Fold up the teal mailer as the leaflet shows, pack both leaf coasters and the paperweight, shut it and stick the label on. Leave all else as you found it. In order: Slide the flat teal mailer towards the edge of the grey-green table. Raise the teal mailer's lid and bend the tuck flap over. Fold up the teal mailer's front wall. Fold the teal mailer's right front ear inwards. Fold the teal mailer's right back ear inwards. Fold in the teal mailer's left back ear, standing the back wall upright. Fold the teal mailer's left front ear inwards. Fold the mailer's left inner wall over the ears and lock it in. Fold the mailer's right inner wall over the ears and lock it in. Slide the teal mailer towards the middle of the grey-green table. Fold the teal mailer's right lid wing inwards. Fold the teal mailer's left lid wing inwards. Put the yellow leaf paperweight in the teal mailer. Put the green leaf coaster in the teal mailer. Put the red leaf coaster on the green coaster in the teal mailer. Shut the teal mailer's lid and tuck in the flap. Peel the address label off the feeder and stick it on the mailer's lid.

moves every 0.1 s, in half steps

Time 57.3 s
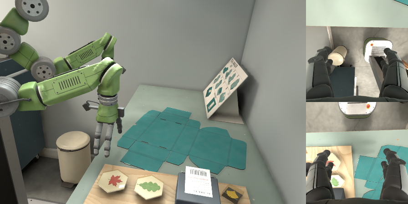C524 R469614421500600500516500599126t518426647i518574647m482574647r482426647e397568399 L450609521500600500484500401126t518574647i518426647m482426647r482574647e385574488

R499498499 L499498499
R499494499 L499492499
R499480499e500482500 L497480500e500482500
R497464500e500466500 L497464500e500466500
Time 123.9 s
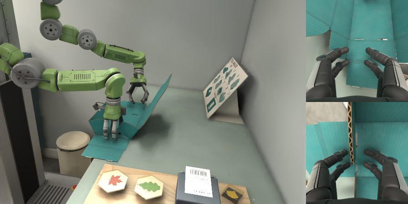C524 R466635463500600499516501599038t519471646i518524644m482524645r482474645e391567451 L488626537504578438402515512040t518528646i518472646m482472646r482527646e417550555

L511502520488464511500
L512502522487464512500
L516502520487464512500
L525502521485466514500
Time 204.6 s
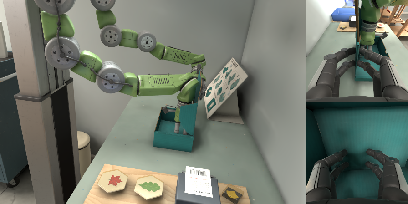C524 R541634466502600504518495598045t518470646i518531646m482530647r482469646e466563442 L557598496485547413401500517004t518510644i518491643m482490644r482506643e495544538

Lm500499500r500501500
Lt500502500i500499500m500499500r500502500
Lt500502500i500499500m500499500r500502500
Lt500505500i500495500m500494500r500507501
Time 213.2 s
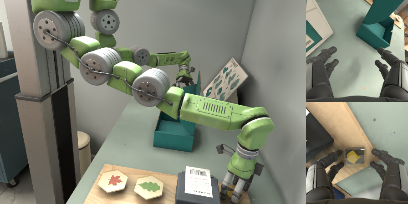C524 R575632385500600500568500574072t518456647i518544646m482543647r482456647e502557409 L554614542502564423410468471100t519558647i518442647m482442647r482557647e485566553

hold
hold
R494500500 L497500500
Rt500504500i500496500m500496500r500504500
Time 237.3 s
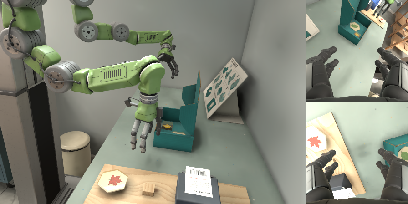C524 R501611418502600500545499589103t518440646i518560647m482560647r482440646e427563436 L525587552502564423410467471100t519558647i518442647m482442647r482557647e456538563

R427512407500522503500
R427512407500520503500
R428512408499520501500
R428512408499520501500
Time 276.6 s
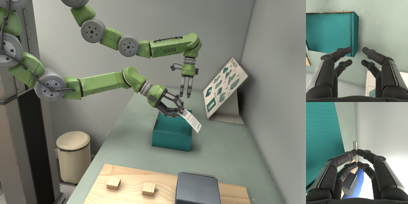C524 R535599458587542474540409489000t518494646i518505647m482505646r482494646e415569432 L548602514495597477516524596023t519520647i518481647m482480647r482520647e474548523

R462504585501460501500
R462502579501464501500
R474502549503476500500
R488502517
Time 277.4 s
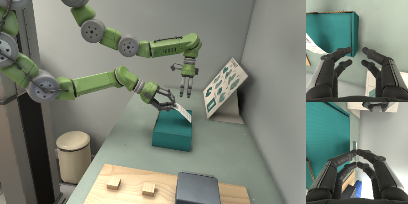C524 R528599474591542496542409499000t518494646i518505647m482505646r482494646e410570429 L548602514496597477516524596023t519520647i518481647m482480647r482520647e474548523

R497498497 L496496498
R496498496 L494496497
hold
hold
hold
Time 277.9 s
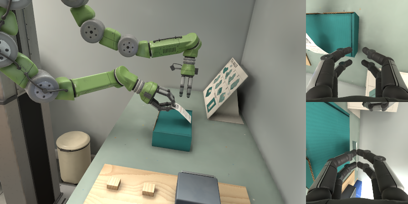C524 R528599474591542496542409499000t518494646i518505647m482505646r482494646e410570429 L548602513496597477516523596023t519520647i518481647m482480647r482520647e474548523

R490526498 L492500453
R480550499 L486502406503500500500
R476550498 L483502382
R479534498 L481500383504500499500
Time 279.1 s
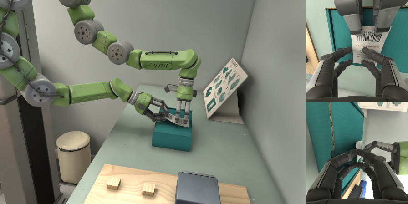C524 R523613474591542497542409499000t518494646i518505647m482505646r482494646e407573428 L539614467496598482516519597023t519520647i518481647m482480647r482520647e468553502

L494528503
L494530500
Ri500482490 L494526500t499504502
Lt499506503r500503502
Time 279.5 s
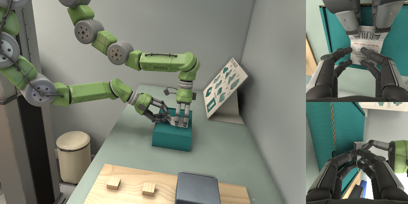C524 R523614474590542496542409499000t518494646i518505647m482504646r482492646e408573428 L540616467497598482516518597019t519515644i518481647m482480647r482517645e468553502

Lt499507503
Lt498509504r500505503
Rt500501500i500503500m500503500r500501500 Lt498510504
Rt500501500 Lt498511504r500506504
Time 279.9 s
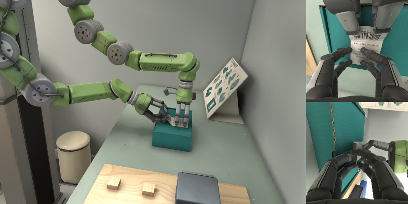C524 R523614474590543496543409499000t518494646i518506647m482504646r482492646e408573428 L540616467497598482516518597019t519515645i518481647m482480647r482517645e468553502

Ri500503500m500503500r500501500 L493522498t498511504r500507504
Ri500503500m500503500 Lt498512504
Rr500503498 Lr500507504
Ri500503499m500503499 Lt499512504
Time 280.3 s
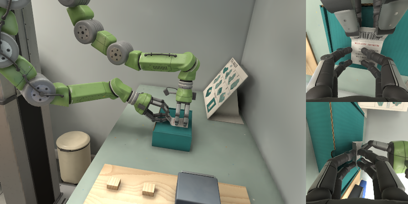C524 R523613474591542496542409499002t518492647i518510647m482508646r482490648e408573428 L539616467498598482516518597021t518517646i518481647m482480647r482518646e468553502

Ri500503499m500504500 Lt499513504r500507504
hold
Lr500508504
Lt500513503
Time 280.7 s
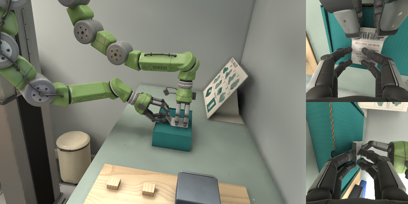C524 R523613474591542496542409499004t518492647i518512646m482512646r482489647e408573428 L539616467498598482516518597022t518518646i518481647m482480647r482519646e468553502

Lt500514503
Ri500505501m500505501
Lr500508503
R499498501500496500500i500505501m500505501 Lt500513503
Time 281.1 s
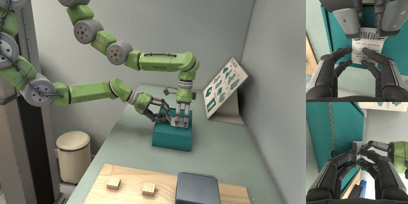C524 R523613474591542496542409499007t518492647i518516647m482515647r482490647e408573428 L540616466499598482515518597023t518520646i518481647m482480647r482520647e468553502

R493498501500486500500i500505501m500505501
R487498501500474500500i500505501m500505501
R482496501500468500500i500505500m500505500
R476494501501470499500
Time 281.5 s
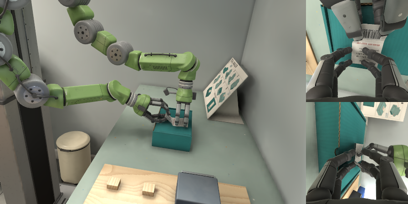C524 R521613474590542507542409505015t518490648i518521647m482520648r482490647e403572424 L540616466498598482516518597023t518520646i518481647m482480647r482519646e468553502

R472492502501478499500i500504500m500505500 Lr500509503
R469494505500488500500i500505500m500505500
R463494507m500505500
R464492509501502501500 Lt499512503
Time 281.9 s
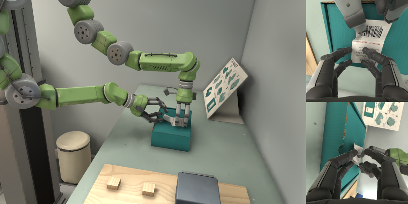C524 R518613475589542520541409510015t518495646i518526647m482526648r482483651e399571420 L540616466498598482516518597024t519520646i518481647m482480647r482519646e468553502

R474494505501504501500 Lt499511503r500510504
hold
Lt499510503r500511504
Ri500501500m500501500 Lt499509503
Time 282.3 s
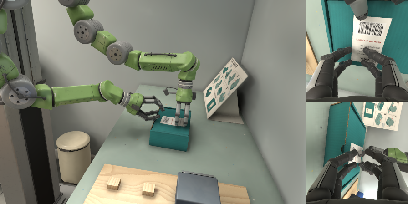C524 R513612476589542519541409509016t518495646i518527647m482528648r482493646e397571419 L539616466498598482516518597025t519521646i518481647m482480647r482519647e468553502

Ri500502500
Rm500501499 L503502500500500500500t499508503r500511503
Rm500501499
Ri500501499 Lt499505502
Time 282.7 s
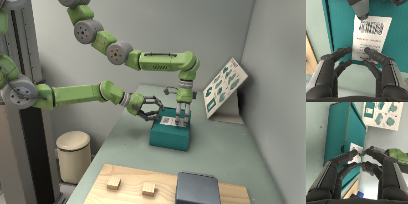C524 R514612476589542518541409509018t518495646i518529647m482529647r482493646e397572419 L540615466499598483516517597029t518525648i518481647m482480647r482524648e468553502

Lt500502501r500506501
Lt500501500r500505501
R497498500 L496512504t500499500
R494498500 L491526505496502504500r500503500
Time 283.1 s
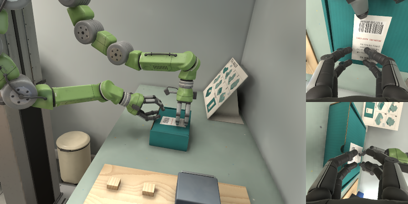C524 R514612476589542518541409509019t518495646i518529646m482529647r482493646e397571419 L540615466499598482516518597028t518524648i518481647m482480647r482523648e468553502

R493496501 L487536507t500498499
L486536505497500506500t500499500r500503501
R501500499 Lt500500501
Lt500500501i500502499m500503499r500501500
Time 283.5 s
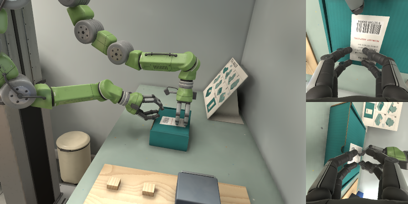C524 R513611476589542518541409509019t518495646i518529646m482529647r482493646e397571419 L540616467498598482516518597023t518520646i518481647m482480647r482519646e468553502

L487532498t501497500i500507498m500508498r500495499
Lt501494498i500511496m500511496r500491497
L487530495r500492498
R501500499 Lt500499501i500503499m500502499r500497500
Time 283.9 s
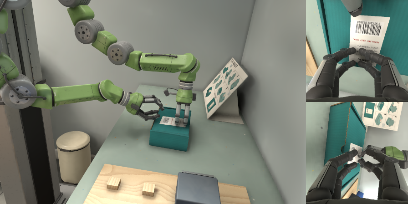C524 R513611476589542518541409509019t518495646i518529646m482529647r482493646e396571419 L540617467497598482516519597004t518511642i518490643m482490643r482509642e468553502

R501500499 Lt500505504i500497502m500497502r500503503
Li500494502m500495502r500506503
Lt500507504i500494502m500495502r500507504
Lm500495501r500508503
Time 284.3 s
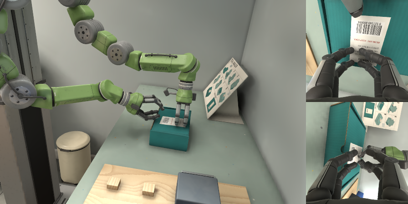C524 R513611476589542518541409509019t518495646i518529646m482529647r482493646e397571419 L540617467497598481516519597011t518511643i518485645m482485645r482510643e468553502

Lt500507504i500497501
R514496471500508500500 Lt500507504i500497501m500497501
R532492432500518500500 Lr500508504
R541488407500522500500 Lr500508503
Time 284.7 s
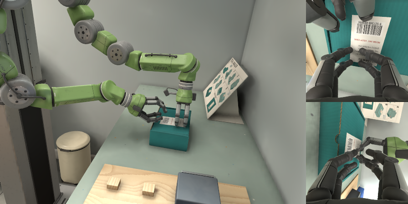C524 R516610469590542513542409506019t518495646i518529646m482529647r482493646e396571419 L540617467497598481516519597014t518512643i518482646m482482646r482511643e468553502

R540486399500524500500 Lm500499500
R536486398500526500500 Lt500507503
R532486396500526500500 L492522500
R526486396500526500500 L483504502i500499500
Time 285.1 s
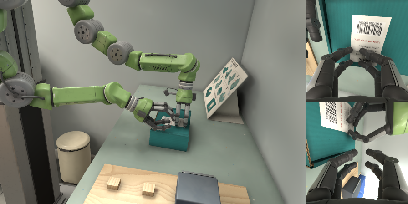C524 R523608448591542498542409499019t518495646i518529646m482529647r482493646e396571420 L540617467497598481516519597015t518513643i518482646m482481646r482511643e468553502

R520486396500526500500 L467476506500502503500
R513484394499526499500 L443468512499504501500
R506482393499526499500 L423474517497504500500t500502501i500499500m500499500r500504501
R499482394499526499500 L426498517499504501500r500502501
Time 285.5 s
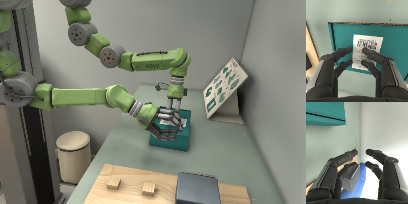C524 R528605422588542480541409490019t518495646i518529646m482529647r482493646e396570421 L528613469497598480518520596023t518519646i518481646m482481646r482519646e458558505

R496482397500524500500 L456514511
R498490425499518501500 L483524505501502501500
R503496465 L496530501
L500520500
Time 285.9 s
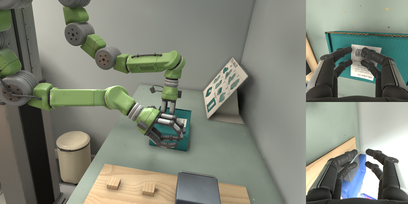C524 R527603410586543472541410487019t518495646i518529646m482529647r482493646e397570421 L524616470496598481519519596022t518519646i518480646m482481646r482518645e454561507

L497512500
Lt500502501r500503501
Lr500504502
Lt500503501r500505502
Lt500503502
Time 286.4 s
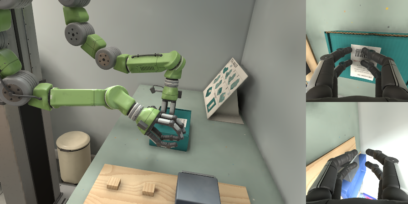C524 R527603410586543471540409487019t518495646i518529646m482529647r482493646e397570421 L524616470496598481519519596022t518518646i518480646m482481646r482518645e454561506

Lt500504502r500506503
hold
Lr500506503
Lr500507503
Lt500504502
L496514501r500507503
Lr500508503
L496514501
hold
R501500501 Lt501505501
Lr500509502
R500500503
Lr500509503
Lr500510503
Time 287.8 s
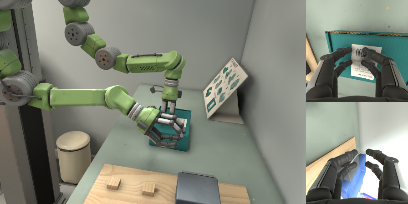C524 R527603410586542471540409487019t518495646i518529646m482529647r482493646e397570421 L524616470497598481519519596024t519520646i518480646m482481646r482519646e454561506

Rt500486501i500489500m500489500r500488501 L497502506
Rt500481501i500495500m500495500r500483501 L504470519
Rt500479500i500502500m500503500r500479501 L513442537497500503500t500503501
R499498501t500484500i500510500m500510500r500483500 L530442565496500501500t499498500r500499500
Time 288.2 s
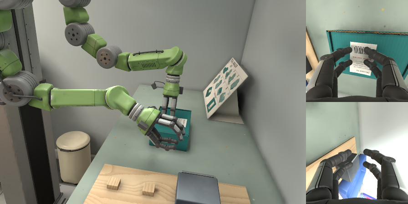C524 R528603410586543471541410487032t518477647i518525646m482525647r482478647e397570421 L526611473496598481519520596028t519524648i518480646m482481646r482527649e455559508

L540466586496500501500t499497499r500494498
L545480595t500497499r500493498
L546486596497500500500t500498499
L548488595497500500500
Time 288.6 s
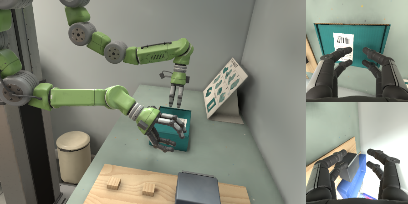C524 R527603410586543471540410487050t518467647i518533646m482533647r482468646e397570421 L535605492495597478519523595024t519521647i518480646m482480646r482521647e462554514

L548486595497500500500
L545486595
L540488583499500499500
L521492549
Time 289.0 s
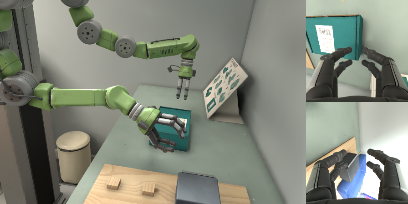C524 R527603410586543471541410487050t518467647i518533646m482533647r482467646e397570421 L545603511494597475519525595024t518520646i518480646m482480646r482521647e472548523

hold
L496498498
hold
hold
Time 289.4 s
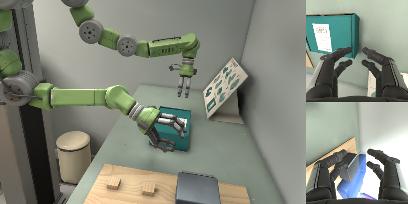C524 R527603410586543471540410487050t518467647i518533646m482533647r482467646e397570421 L546603513495597476519525595024t518520646i518480646m482481646r482521647e472548523

hold
R497498500 L499500501
R496498498 L499500501
hold
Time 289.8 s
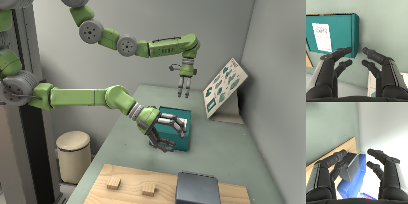C524 R527603410586543471541410487050t518467647i518533646m482533647r482467646e396570421 L546603513495597476519525595024t518520646i518480646m482481646r482521647e472548523

hold
hold
hold
hold
